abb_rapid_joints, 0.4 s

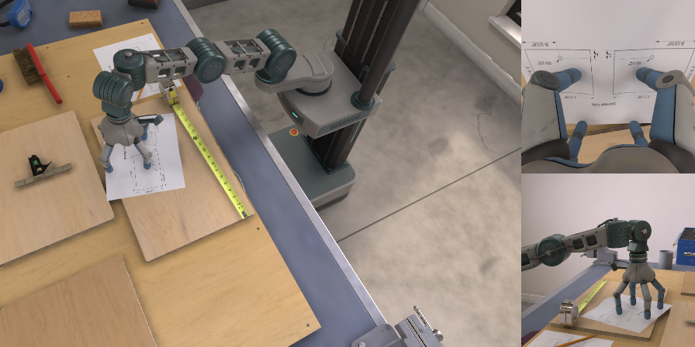R joints 9 -15 63 19 -36 93 13, 753 70 64, 9 -3 -100, 86 50 6, 124, tips 0 -71 157, 73 0 157, 0 72 157, -72 0 157. Torso joints 512. Camera 772 768 1037, -30 -41 -86, -88 47 8
MoveAbsJ [8.7,-15.1,63.3,19.2,-36.3,93.4,12.5], vmax, fine, tool0;
g_MoveTo 123.7;
Set_thumb [0.0,-71.1,157.2];
Set_index [73.1,0.0,157.0];
Set_middle [0.0,71.5,157.2];
Set_ring [-71.5,0.0,157.2];
Set_torso [512.3];

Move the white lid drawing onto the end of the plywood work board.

MoveAbsJ [13.4,-21.1,64.7,17.2,-41.6,93.4,19.1], vmax, fine, tool0;
g_MoveTo 103.2;
Set_thumb [0.0,-61.3,156.9];
Set_index [60.6,0.0,157.3];
Set_middle [0.0,61.7,157.7];
Set_ring [-61.7,0.0,157.7];
